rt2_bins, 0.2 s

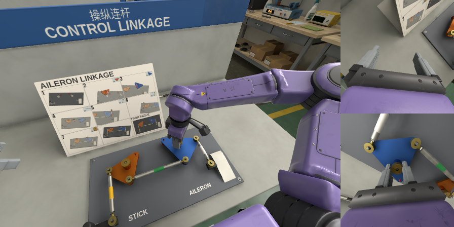R 404 -162 69, 0 0 -100, -73 68 0, 30. L 493 367 148, 32 -42 -85, -79 -61 0, 94. Base. Head -20 46. Camera 127 -27 541, 65 -24 -72, -34 -94 0

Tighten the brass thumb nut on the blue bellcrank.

0 128 128 128 128 128 128 147 128 128 128 128 128 128 0 128 128 128 128 128
